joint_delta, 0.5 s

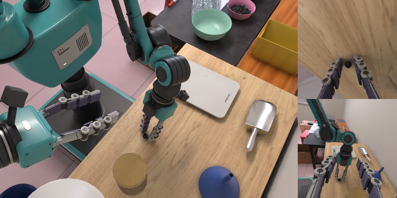R joints 34 30 140 67 108 -98, 492 -224 308, 24 90 -38, 97 -26 0, 50. L joints -22 55 150 17 88 97, 524 -106 22, -8 -28 -96, 97 -25 0, 29. Torso joints 203. Camera 706 -356 710, -31 43 -85, 81 58 0

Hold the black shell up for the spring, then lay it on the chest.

R500500500500500500500 L503437452500502498521
